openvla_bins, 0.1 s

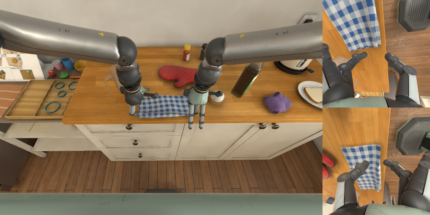R 138 -2 683, -7 49 87, 5 87 -49, 34, tips 0 -27 145, 23 103 129, 0 25 146, -23 103 129. L -108 -1 674, -2 49 87, -23 85 -48, 42, tips 0 30 145, 23 -103 129, 0 -30 147, -23 -102 129. Base. Head 0 55. Camera 1543, 0 -57 -82

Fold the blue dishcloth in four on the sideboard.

125 125 127 127 124 121 71 128 128 128 128 128 128 128 128 128 128 128 128 121 129 125 131 133 140 93 128 128 128 128 128 128 128 128 128 128 128 128 128 128 128 128 128
